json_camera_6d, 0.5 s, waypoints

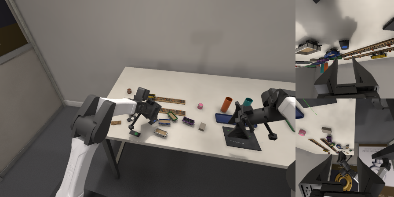R 370 136 659, -68 30 67, -40 61 -68, 75. L 31 108 878, 57 18 80, -65 -50 57, 44. Camera 714, 0 -75 -66
{"right": {"position": [0.370, 0.136, 0.659], "rotation": [0.613, 0.734, 0.292, -0.403, 0.608, -0.684], "gripper": 0.075}, "left": {"position": [0.031, 0.108, 0.878], "rotation": [-0.504, 0.846, 0.171, -0.647, -0.502, 0.574], "gripper": 0.044}}

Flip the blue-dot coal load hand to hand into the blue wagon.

{"right": {"position": [0.370, 0.136, 0.659], "rotation": [0.614, 0.734, 0.292, -0.402, 0.609, -0.684], "gripper": 0.075}, "left": {"position": [0.033, 0.127, 0.900], "rotation": [-0.500, 0.845, 0.189, -0.645, -0.509, 0.570], "gripper": 0.044}}
